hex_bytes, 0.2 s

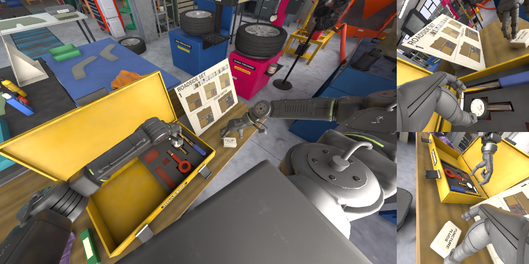R 165 547 372, 0 100 0, -100 0 5, 81, tips 13 -8 104, 20 85 106, 5 86 105, -8 34 55, -18 33 50. L -104 516 343, 0 100 0, -23 0 -97, 49, tips 13 -8 105, 20 -70 105, 5 -70 106, -9 -33 55, -18 -33 50. Base. Head -31 54. Camera 1413, 0 81 59, 100 0 0

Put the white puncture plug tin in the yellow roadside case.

8078128AD800800800006800800800800800800800800800800800800800800800800800800800800800615800800800800800800800800800800800800800800800800800800800800
